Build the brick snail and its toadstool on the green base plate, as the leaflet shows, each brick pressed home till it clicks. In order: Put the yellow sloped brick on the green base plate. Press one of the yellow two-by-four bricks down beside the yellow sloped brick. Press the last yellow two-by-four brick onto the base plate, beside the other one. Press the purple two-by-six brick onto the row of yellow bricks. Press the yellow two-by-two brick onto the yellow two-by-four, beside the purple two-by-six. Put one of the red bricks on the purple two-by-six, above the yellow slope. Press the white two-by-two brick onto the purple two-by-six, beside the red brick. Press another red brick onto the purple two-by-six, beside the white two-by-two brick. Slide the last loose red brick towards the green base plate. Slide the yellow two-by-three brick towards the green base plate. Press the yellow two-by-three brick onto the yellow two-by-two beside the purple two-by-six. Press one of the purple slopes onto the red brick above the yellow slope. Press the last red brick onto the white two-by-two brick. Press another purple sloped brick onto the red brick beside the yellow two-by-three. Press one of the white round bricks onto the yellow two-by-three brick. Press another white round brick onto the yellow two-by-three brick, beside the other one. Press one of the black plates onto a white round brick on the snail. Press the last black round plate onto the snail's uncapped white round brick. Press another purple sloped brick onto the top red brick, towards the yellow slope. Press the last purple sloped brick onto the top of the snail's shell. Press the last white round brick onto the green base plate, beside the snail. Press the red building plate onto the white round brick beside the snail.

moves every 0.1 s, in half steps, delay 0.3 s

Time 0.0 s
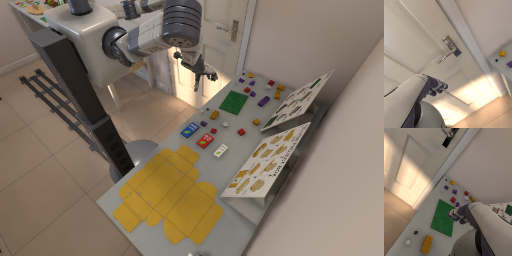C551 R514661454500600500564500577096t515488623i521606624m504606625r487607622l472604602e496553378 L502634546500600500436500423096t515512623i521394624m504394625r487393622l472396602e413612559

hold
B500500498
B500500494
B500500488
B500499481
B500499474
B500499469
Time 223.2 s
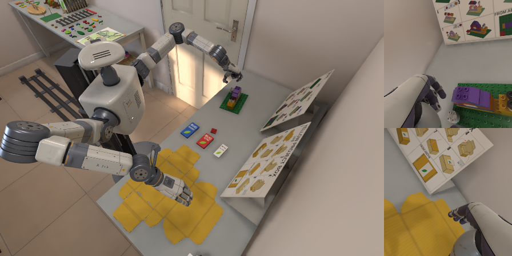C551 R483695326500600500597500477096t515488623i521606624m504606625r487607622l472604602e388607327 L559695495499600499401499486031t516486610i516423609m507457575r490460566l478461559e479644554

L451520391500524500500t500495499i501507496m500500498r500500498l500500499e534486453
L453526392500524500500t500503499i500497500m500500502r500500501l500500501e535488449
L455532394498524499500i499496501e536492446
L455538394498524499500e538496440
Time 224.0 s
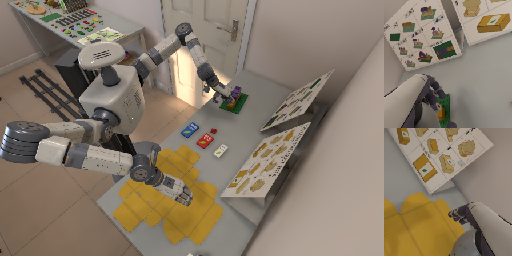C551 R484695326500600500597500477096t515488623i521606624m504606625r487607622l472604602e388607327 L540702451500600500402500520028t516483606i516423608m507457575r490460566l479461559e493639534

L473570439498514499500e528522445
L481566457498510499500e522528458
L490556476
L496544491500502500500
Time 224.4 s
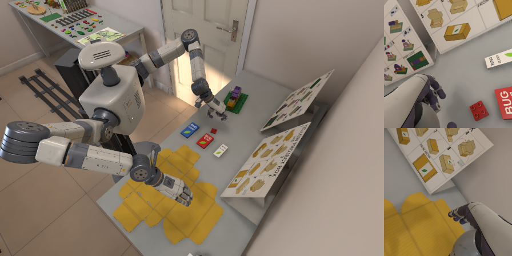C551 R484695326500600500597500477096t515488623i521606624m504606625r487607622l472604602e388606327 L532714433500600501406500533028t516483606i516423608m507457575r490460566l479461559e500643520

L501526498
L500510500
hold
hold
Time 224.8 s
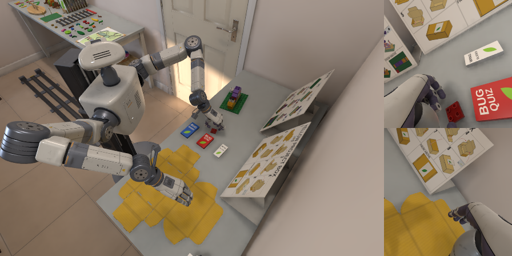C551 R484695326500600500597500477096t515488623i521606624m504606625r487607622l472604602e388607327 L530725429500600500407500536028t516483606i516423608m507457575r490460566l479461560e503648516

L500506500t500495500i500505500
L500514500
L500514500i501505500
L500508500i500504500
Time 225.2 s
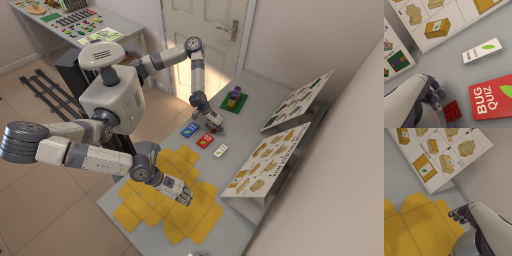C551 R484695326500600500597500477096t515488623i521606624m504606625r487607622l472604602e388607327 L530726429500600500407500536027t516482606i516424608m507457575r490460566l479461559e503649516

Lt500499500
Lt500501500i500501500
Lt500499499i500504499m500500499r500500499
Lt501498500i500500499r499500500
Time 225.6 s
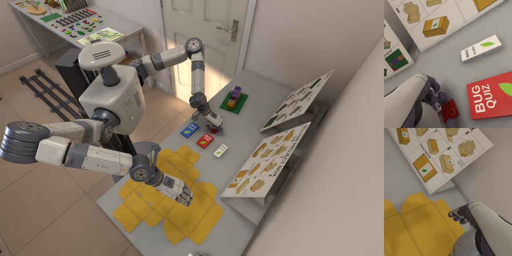C551 R484695326500600500597500477096t515488623i521606624m504606625r487607622l472604602e388607327 L530728429500600500407500536019t516477606i517430608m507457575r490460566l479461559e503650516

Lt500497499i500502499r500500499
Lt501496501i501504501r500500501
Lt500496501i500504501
Lt500501500i500499500
Lt500496498i500503497m500500499r500500499l500500499
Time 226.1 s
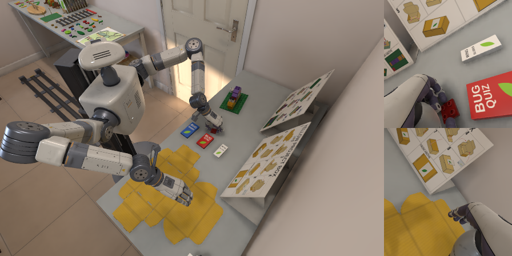C551 R484695326500600500597500477096t515488623i521606624m504606625r487607622l472604602e388607327 L530728429500600500407500536015t517475607i517433608m507457574r490460566l479461560e503650516

Lt501493497i502507496m500500497r500500497l500500497
Lt501489496i502510496
L500486506m500500497r500500497
L506464514m500500497r500500497l501499498
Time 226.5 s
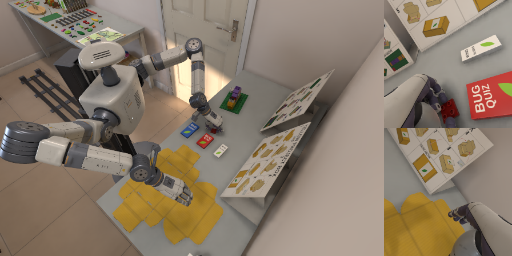C551 R484695326500600500597500477096t515488623i521606624m504606625r487607622l472604602e388607327 L530728429500600500407500536015t517475606i517432607m507457573r490460565l479460558e503650516

L516442533500502500500i501511496m500500497l501499498
L527430559m500500497r500500497l501499498e467462568
L535430582499504502500m500500497r500500497l500500498e456466583
L538436594499504502500
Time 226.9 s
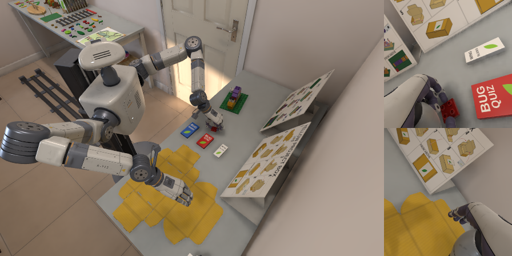C551 R484695326500600500597500477096t515488623i521606624m504606625r487607622l472604602e388607327 L532720433500600500407500537015t517474607i517432608m507457568r490460561l479460555e501647520

L542442597499504502500m500500497r500499497l500500498
L543448599500504500500
L546454602500504500500e450508573
L546460604500504500500m500499499r500499499l500499499e451508565
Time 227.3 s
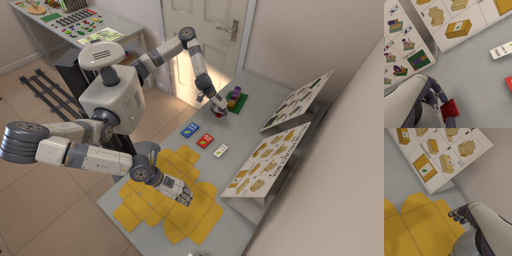C551 R483695326500600500597500477096t515488623i521606624m504606625r487607622l472604602e388607327 L539708450499600500408499539015t517474607i517433608m507456565r490460559l479460553e492643538

L547464607499504502500e455514558
L547470607500504500500e459520551
L549476609502504501500m500499499r499499499e463520544
L547484608502506501500e468520535
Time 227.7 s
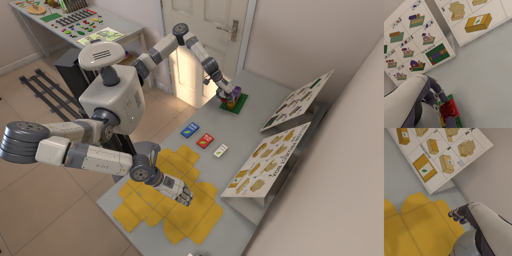C551 R483695326500600500597500477096t515488623i521606624m504606625r487607622l472604602e388607327 L548700471499600499409499542015t517474607i517433608m507456563r490458557l478459552e482645552

L547494608e473522530
L547508608500504500500e479522523
L544528602500504500500
L541552590500504500500
